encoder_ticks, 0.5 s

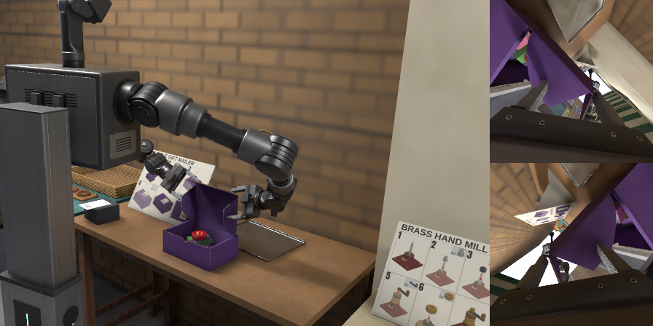R joints 29 72 -66 91 -19 45 -23, 433 -359 219, 26 90 -35, -58 -15 -80, 94. L joints 47 4 -61 63 -55 15 -36, 485 -150 219, -20 -92 -35, 45 -40 80, 85. Torso joints 925. Base. Camera -987 -1004 787, 89 38 -25, 40 -91 5
2381,2866,1298,3084,1829,2559,1791,94,2588,2097,1357,2761,1424,2222,1638,85,925,0,0,2048

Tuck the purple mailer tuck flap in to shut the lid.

2356,2868,1308,3096,1843,2551,1822,83,2564,2105,1369,2790,1428,2200,1667,81,925,0,0,2048
